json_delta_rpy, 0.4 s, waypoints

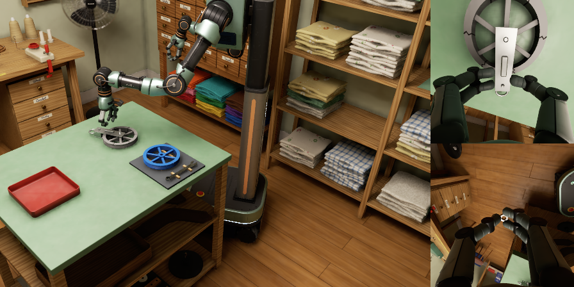R 441 -271 138, 37 -1 -93, -88 30 -36, 2, tips 0 -11 145, 12 9 147, -12 8 146. L 515 432 80, 0 0 -100, 6 100 0, 22, tips 0 20 129, 12 -19 131, -12 -19 131. Base. Camera -304 1920 1087, 17 -81 -56, -97 -23 4

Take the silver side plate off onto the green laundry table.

{"right": {"position": {"x": 0.1, "y": -0.2, "z": -0.1}, "grip": 0.00, "thumb": {"thumb_x": 0.0, "thumb_y": 4.8, "thumb_z": -1.9}, "index": {"index_x": 0.0, "index_y": -3.2, "index_z": -1.1}, "middle": {"middle_x": 0.0, "middle_y": -4.9, "middle_z": -2.0}}, "left": {"position": {"x": 0.1, "y": 3.1, "z": -47.6}, "grip": 0.17, "thumb": {"thumb_x": 0.0, "thumb_y": -0.2, "thumb_z": 0.0}, "index": {"index_x": 0.0, "index_y": -0.3, "index_z": 0.1}, "middle": {"middle_x": 0.0, "middle_y": 0.1, "middle_z": 0.0}}, "base": {"forward": 0.0, "left": -0.1, "turn_left": 0.0}}
